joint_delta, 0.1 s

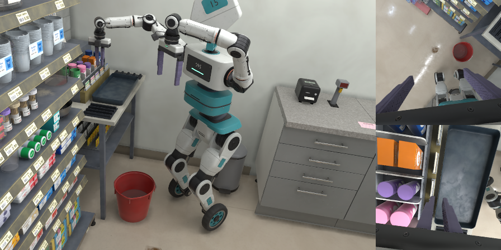R joints -31 119 12 60 -58 84 -65, 421 -632 194, 1 0 -100, -70 71 0, 20. L joints 143 20 -114 80 -42 98 -128, 428 107 381, 0 0 -100, 0 -100 0, 128. Torso joints 326. Base. Camera 1307 1252 952, -59 -64 -49, -78 62 12

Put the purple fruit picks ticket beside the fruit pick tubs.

R609500466592478533566500 B500500500
